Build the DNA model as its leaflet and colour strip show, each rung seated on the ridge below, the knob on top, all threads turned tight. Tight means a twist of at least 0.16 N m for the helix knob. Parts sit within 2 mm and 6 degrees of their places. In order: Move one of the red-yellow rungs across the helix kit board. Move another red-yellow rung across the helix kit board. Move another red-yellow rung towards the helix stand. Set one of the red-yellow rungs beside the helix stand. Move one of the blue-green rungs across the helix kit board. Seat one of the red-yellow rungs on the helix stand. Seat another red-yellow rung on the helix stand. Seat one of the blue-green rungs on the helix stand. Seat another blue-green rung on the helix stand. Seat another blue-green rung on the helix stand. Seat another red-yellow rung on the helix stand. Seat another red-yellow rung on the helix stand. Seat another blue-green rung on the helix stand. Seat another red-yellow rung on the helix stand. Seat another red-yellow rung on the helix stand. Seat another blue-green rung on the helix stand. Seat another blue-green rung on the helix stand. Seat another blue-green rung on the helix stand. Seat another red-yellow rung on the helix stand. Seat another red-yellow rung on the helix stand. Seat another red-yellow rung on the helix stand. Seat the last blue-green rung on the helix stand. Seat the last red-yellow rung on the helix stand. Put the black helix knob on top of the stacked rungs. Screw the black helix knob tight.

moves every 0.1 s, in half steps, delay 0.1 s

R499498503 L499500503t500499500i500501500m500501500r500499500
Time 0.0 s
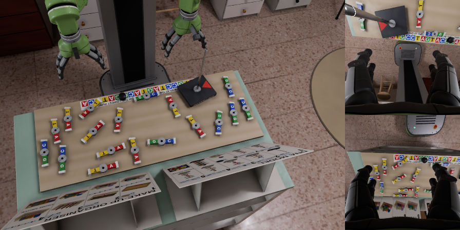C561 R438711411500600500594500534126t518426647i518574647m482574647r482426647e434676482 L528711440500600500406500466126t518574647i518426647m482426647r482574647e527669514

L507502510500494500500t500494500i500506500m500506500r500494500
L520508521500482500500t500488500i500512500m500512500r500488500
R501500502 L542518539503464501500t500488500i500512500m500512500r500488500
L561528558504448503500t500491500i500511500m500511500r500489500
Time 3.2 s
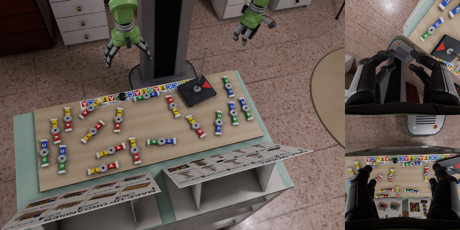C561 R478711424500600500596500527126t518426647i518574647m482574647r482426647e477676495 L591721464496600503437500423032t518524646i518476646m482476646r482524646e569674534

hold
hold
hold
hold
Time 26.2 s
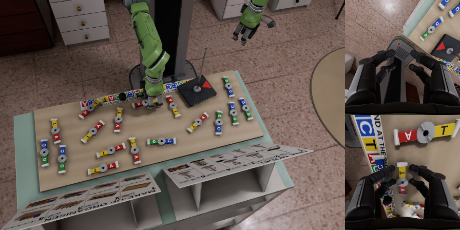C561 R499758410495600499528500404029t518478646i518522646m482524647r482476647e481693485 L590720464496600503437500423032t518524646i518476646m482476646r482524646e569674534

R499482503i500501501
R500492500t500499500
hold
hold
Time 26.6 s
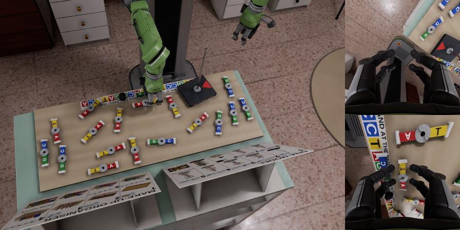C561 R499754410495600499528500404031t519476647i518524647m482524647r482476647e481692485 L590720464496600503437500423032t518524646i518476646m482476646r482524646e569674534

R483498498500494500500
R461496491500486500500
R432492484500478500500
R411488478500470500500
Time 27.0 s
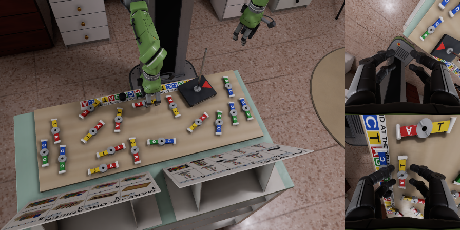C561 R496754409495600499533500405032t518476647i518524647m482524647r482476647e480692485 L590720464496600503437500423032t518524646i518476646m482476646r482524646e569674534

R399486473500464500500
R395488470500462500500
R395490470498460501500
R393492471498458501500
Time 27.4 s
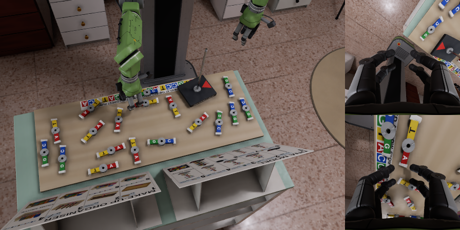C561 R476752403497600498554500416032t518476647i518524647m482524647r482476647e477691482 L590720464496600503437500422032t518524646i518476646m482476646r482524646e569674534

R393494471499454503500
R394496469501450502500
R394498469501448502500
R394500469498446501500
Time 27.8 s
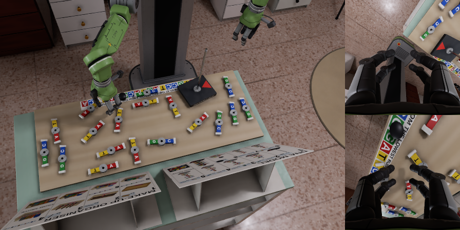C561 R454751396498600496579500438032t518476647i518524647m482524647r482476647e472689474 L590720464496600503437500422032t518524646i518476646m482476646r482524646e569674534

R394502469498442501500
R394504469499440503500
R396506468499438503500
R398508467498436501500
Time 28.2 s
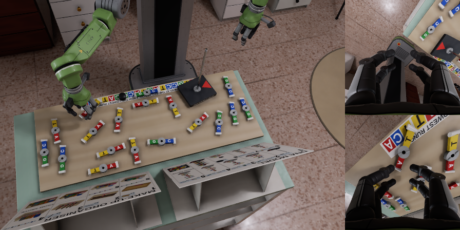C561 R432752389500600496597499475032t518476647i518524647m482524647r482476647e462683462 L590720464496600503437500422032t518524646i518476646m482476646r482524646e569674534

R405508467498438501500
R417508472499444503500
R442504481499458503500
R467500490498476501500
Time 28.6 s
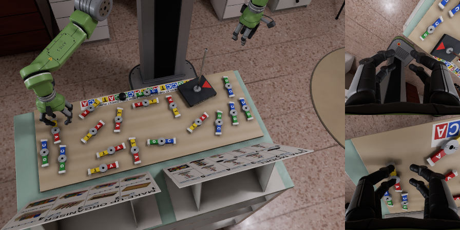C561 R412754382502600496598499519032t518476647i518524647m482524647r482476647e449673449 L590720464496600503437500422032t518524646i518476646m482476646r482524646e569674534

R486498496498488501500
hold
R501498502
hold
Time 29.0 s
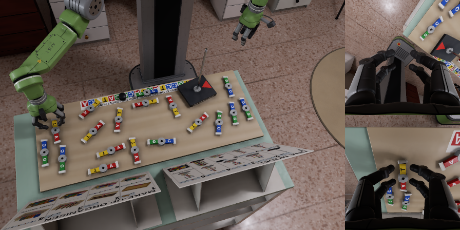C561 R407755380502600496595499531032t518476647i518524647m482524647r482476647e444669445 L590720464496600503437500422032t518524646i518476646m482476646r482524646e569674534

hold
hold
hold
R503496501
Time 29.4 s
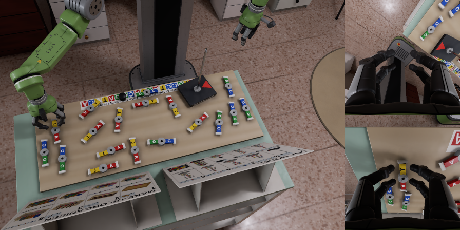C561 R407755380502600496595499531032t518476647i518524647m482524647r482476647e444669445 L590720464497600503437500423032t518524646i518476646m482476646r482524646e569674534

hold
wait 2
R502504504
R502514504
R502522504
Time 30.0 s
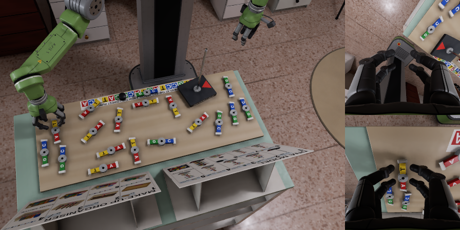C561 R407755380502600496595499531032t518476647i518524647m482524647r482476647e445669445 L590720464496600503437500422032t518524646i518476646m482476646r482524646e569674534

R502524504
R501518502
R503510501
R502504504
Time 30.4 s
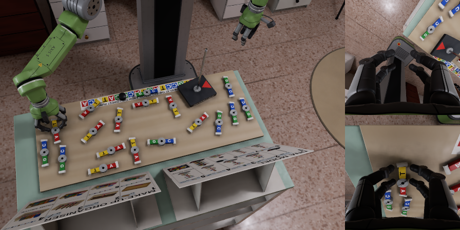C561 R407760380502600496595499531032t518476647i518524647m482524647r482476647e443667443 L590720464497600503437500423032t518524646i518476646m482476646r482524646e569674534

R502500504
hold
Rt500503500i500497500m500497500r500503500
Rt500506500i500495500m500494500r500505500
Rr500505500
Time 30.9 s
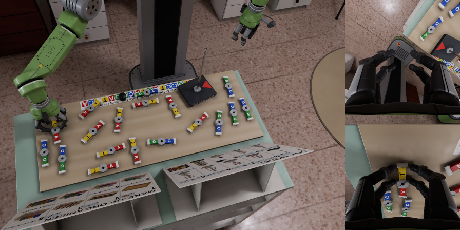C561 R407761380502600496595499531032t518476647i518523647m482524647r482476647e443666443 L590720464496600503437500422032t518524646i518476646m482476646r482524646e569674534

Rt500506500i500494500m500494500r500505500
Rt500506500i500494500m500497500r500505500
Rt500503500i500494500m500499500r500500499
Rt500505498i500492497m500491497r500508497
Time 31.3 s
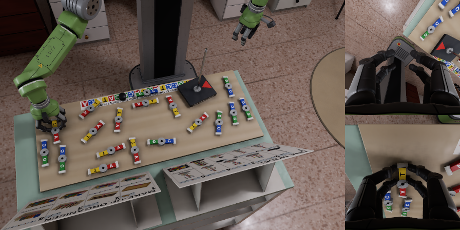C561 R407761380502600496595499531021t518482647i518519647m482519647r482480647e443666443 L590720464496600503437500423032t518524646i518476646m482476646r482524646e569674534

Rt500510495i500484493m500482493r500516494
Rt500515492i500478489m500476489r500523490
Rt500511495i500486494m500484493r500516494
Rt500510496m500485494
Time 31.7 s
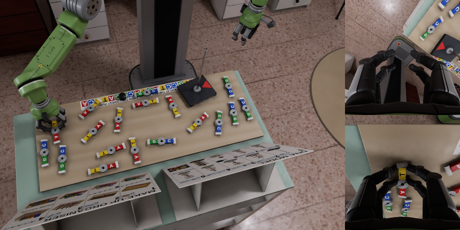C561 R407761380502600496595499531017t518483646i518516646m482517647r482481646e443666443 L590720464497600503437500423032t518524646i518476646m482476646r482524646e569674534

hold
hold
R501478502
R504456503
